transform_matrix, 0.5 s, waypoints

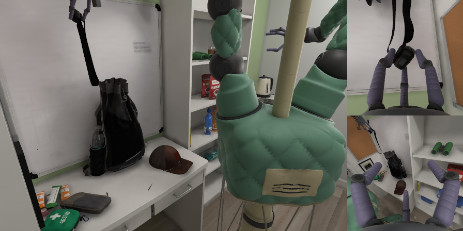R 473 -110 725, 18 98 -7, 91 -14 40, 102. L 207 774 816, 33 54 -78, -94 12 -31, 51. Camera -683 329 706, 94 5 -34, 5 -100 0
right matrix: -0.382 0.906 0.183 0.473 0.138 -0.140 0.980 -0.110 0.914 0.400 -0.071 0.725; gripper: 0.102
left matrix: 0.076 -0.942 0.327 0.207 -0.833 0.120 0.540 0.774 -0.548 -0.313 -0.776 0.816; gripper: 0.051

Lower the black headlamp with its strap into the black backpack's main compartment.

right matrix: -0.383 0.905 0.183 0.473 0.137 -0.140 0.981 -0.110 0.914 0.401 -0.070 0.725
left matrix: -0.141 -0.925 0.352 0.301 -0.761 0.329 0.559 0.750 -0.633 -0.189 -0.751 0.854; gripper: 0.042
